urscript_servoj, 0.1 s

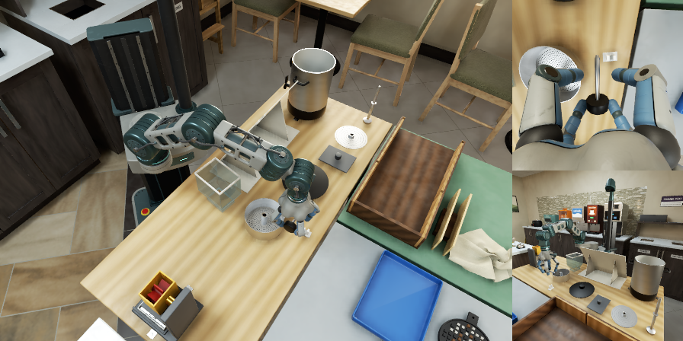R joints 0 -45 51 61 -9 67 61, 567 378 887, -3 5 -100, 99 -13 -4, 65, tips 0 -45 158, 46 0 158, 0 39 158, -40 0 157. Torso joints 570. Base. Camera 1052 59 1862, -58 22 -78, 34 94 1
servoj([0.0024, -0.7849, 0.8851, 1.0634, -0.1598, 1.1755, 1.0591])
rq_move(151)
set_thumb([0.000, -0.045, 0.158])
set_index([0.046, 0.000, 0.158])
set_middle([0.000, 0.039, 0.158])
set_ring([-0.040, 0.000, 0.157])
set_torso([0.570])
set_base([0.000, 0.000, 0.0000])

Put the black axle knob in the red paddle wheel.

servoj([0.0701, -0.8653, 0.7209, 1.1963, -0.1565, 1.2095, 1.1493])
rq_move(175)
set_index([0.045, 0.000, 0.158])
set_middle([0.000, 0.030, 0.155])
set_ring([-0.030, 0.000, 0.154])
set_base([0.000, 0.000, -0.0002])
